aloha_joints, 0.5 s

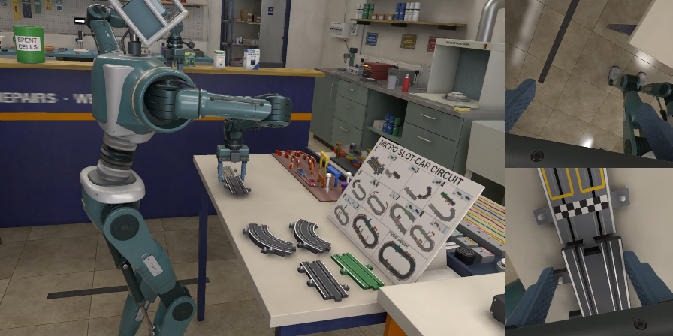R joints 87 21 -110 109 -100 70 16, 364 -39 18, 0 1 -100, 96 -28 -1, 72. L joints 13 128 -9 108 128 -85 9, 326 445 320, 0 0 -100, 0 -100 0, 110. Torso joints 432. Base. Camera -359 -1364 581, 49 81 -33, 86 -50 6
[0.224, 2.242, -0.153, 1.877, 2.229, -1.485, 0.149, 1.00, 1.516, 0.373, -1.925, 1.904, -1.744, 1.222, 0.283, 0.66, 0.432, 0.000, 0.000, 0.000]

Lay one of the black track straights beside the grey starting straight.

[0.222, 2.242, -0.152, 1.876, 2.229, -1.485, 0.149, 1.00, 1.497, 0.360, -1.934, 1.888, -1.762, 1.212, 0.291, 0.55, 0.432, 0.000, 0.000, 0.000]
